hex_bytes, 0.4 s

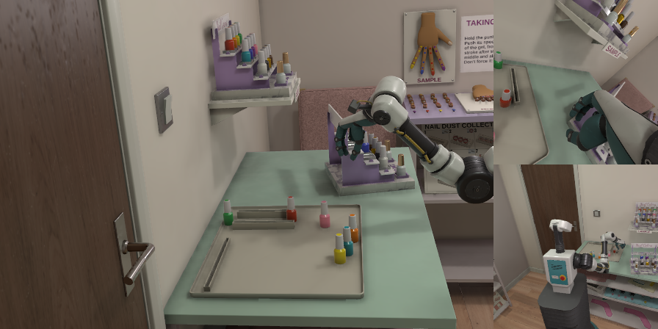R 235 529 1639, -14 99 7, -54 -14 83, 22, tips 15 28 124, 24 65 125, 6 65 125, -10 40 66, -21 39 59. Base. Camera 691, -3 31 95, 100 8 0

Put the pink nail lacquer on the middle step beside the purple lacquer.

C1F6579608FD7717F8C4E800800800800800800800800800800800800800800800800800800
